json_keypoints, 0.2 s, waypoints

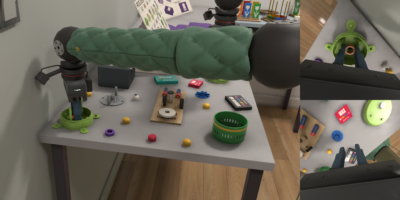R 575 -150 119, 0 0 -100, -74 -67 0, 28. L 1017 64 18, 0 0 -100, 31 -95 0, 24. Camera 862 858 474, -6 -89 -45, -100 4 4
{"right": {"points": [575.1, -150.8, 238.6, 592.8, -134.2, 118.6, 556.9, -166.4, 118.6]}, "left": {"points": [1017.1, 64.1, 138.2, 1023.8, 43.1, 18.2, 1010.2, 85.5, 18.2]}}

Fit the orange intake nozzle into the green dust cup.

{"right": {"points": [575.3, -150.9, 238.6, 592.9, -134.3, 118.6, 557.0, -166.5, 118.6]}, "left": {"points": [1017.0, 64.5, 133.4, 1020.0, 54.8, 13.3, 1013.6, 74.7, 13.4]}}
